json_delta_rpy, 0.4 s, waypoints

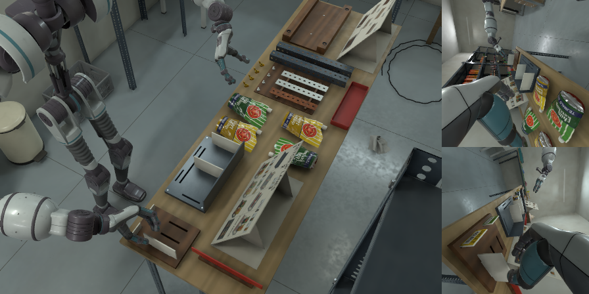R 662 -379 105, 69 7 -72, 0 99 10, 33, tips 21 31 153, 30 85 155, 6 85 154. L 593 397 205, 76 -1 -65, 0 100 -1, 119, tips 21 14 152, 30 -130 154, 6 -130 154. Base. Camera 1216 -812 1499, -30 51 -81, 87 50 -1

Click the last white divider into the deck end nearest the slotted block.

{"right": {"position": {"x": 28.3, "y": 5.0, "z": -32.9}, "rotation": {"roll": 0.1, "pitch": 0.6, "yaw": 0.0}, "grip": 0.15, "thumb": {"thumb_x": 0.1, "thumb_y": 8.0, "thumb_z": 0.0}, "index": {"index_x": 0.0, "index_y": -8.3, "index_z": 0.0}, "middle": {"middle_x": 0.0, "middle_y": -8.3, "middle_z": 0.0}}, "left": {"position": {"x": 0.0, "y": -0.1, "z": -0.4}, "rotation": {"roll": 0.2, "pitch": 0.2, "yaw": -0.1}, "index": {"index_x": 0.0, "index_y": 0.1, "index_z": 0.0}, "middle": {"middle_x": 0.0, "middle_y": 0.1, "middle_z": 0.0}}, "base": {"forward": -0.5, "left": 0.5, "turn_left": 0.0}}
